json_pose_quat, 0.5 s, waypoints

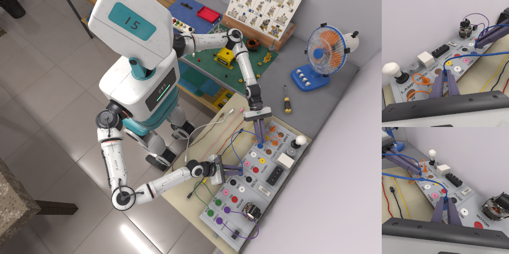R 602 -65 84, 65 51 -57, 63 -77 4, 12. L 626 137 79, 59 -58 -56, -71 -70 -3, 12. Base. Camera 564 -332 1096, -26 31 -91, 84 54 -6
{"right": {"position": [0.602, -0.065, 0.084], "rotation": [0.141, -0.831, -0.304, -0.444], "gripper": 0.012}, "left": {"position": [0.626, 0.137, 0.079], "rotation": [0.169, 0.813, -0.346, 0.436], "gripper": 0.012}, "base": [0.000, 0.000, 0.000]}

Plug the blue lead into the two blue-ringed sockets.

{"right": {"position": [0.603, -0.067, 0.074], "rotation": [0.150, -0.836, -0.290, -0.440], "gripper": 0.000}, "left": {"position": [0.626, 0.137, 0.073], "rotation": [0.171, 0.817, -0.339, 0.433], "gripper": 0.000}}
